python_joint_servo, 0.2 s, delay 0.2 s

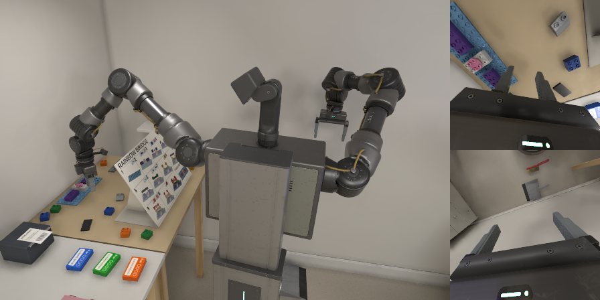R joints 130 18 -122 87 -74 38 153, 563 -205 248, 0 0 -100, 0 100 0, 110. L joints -28 129 -94 100 35 25 -111, 78 748 80, 0 1 -100, -58 -81 -1, 45. Torso joints 641. Base. Camera -839 -133 833, 85 26 -45, 30 -95 1
right.servo_j([2.262, 0.321, -2.135, 1.522, -1.299, 0.664, 2.674])
right.gripper.move(0.110)
left.servo_j([-0.493, 2.254, -1.634, 1.746, 0.612, 0.439, -1.944])
left.gripper.move(0.045)
torso.move(0.641)
base.move(0.000, 0.000, 0.000)

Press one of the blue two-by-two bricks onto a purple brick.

left.servo_j([-0.424, 2.302, -1.707, 2.018, 0.551, 0.285, -1.672])
